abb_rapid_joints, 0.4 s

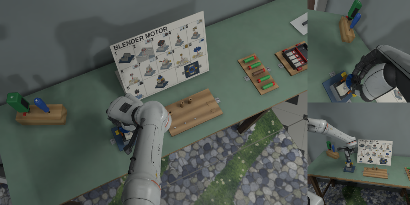R joints 16 22 105 -119 -49 99, 645 -44 949, 1 -3 -100, 73 68 -1, 23, tips 22 44 176, 35 88 178, 9 89 178, -14 61 80, -31 60 73. Torso joints 527. Base. Camera 302 -98 1928, 39 -7 -92, -17 -99 0
MoveAbsJ [16.2,21.9,105.5,-118.6,-48.5,98.6], vmax, fine, tool0;
g_MoveTo 22.9;
Set_thumb [21.9,44.0,176.1];
Set_index [34.7,87.6,178.1];
Set_middle [8.6,88.8,177.6];
Set_ring [-14.1,60.9,79.9];
Set_little [-31.0,59.5,72.5];
Set_torso [526.7];
Set_base [0.0,0.0,0.0];

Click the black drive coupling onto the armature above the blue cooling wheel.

MoveAbsJ [16.1,22.0,105.5,-118.7,-48.5,98.7], vmax, fine, tool0;
g_MoveTo 37.0;
Set_thumb [21.8,36.4,176.1];
Set_index [33.6,96.0,178.1];
Set_middle [8.7,97.2,177.6];
Set_ring [-14.1,58.9,85.9];
Set_little [-31.0,59.5,76.5];
